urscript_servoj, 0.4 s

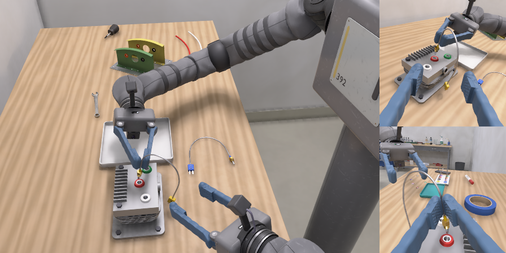R joints 40 36 -44 83 -65 69 -113, 572 -47 141, 4 100 -5, 98 -3 21, 1. L joints 67 68 -91 124 144 -6 108, 492 95 149, 43 -87 -26, -90 -44 0, 60. Camera 610 531 731, -19 -73 -65, -97 26 0
servoj([0.7055, 0.6210, -0.7601, 1.4489, -1.1372, 1.2083, -1.9794]) # right
rq_move(253) # right
servoj([1.1712, 1.1875, -1.5895, 2.1649, 2.5125, -0.1092, 1.8824]) # left
rq_move(132) # left

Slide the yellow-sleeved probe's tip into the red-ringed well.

servoj([0.7451, 0.6107, -0.8103, 1.3839, -1.1413, 1.2325, -1.8313]) # right
rq_move(255) # right
servoj([1.1722, 1.1884, -1.5908, 2.1661, 2.5119, -0.1084, 1.8825]) # left
